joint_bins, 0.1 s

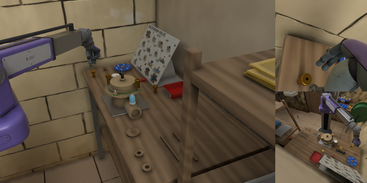R joints -40 83 241 4 -51 -8, 651 541 99, -6 -7 -100, 69 72 -9, 37, tips 15 21 122, 24 74 123, 6 74 123, -9 31 79, -18 32 70. Torso joints 702. Base. Camera 89 -831 694, 48 73 -49, 83 -56 -4

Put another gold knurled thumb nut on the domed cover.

128 128 128 128 128 128 102 128 128 128 128 128 128 128 128 128 128 128 128 128 128 128 128 128 128 128
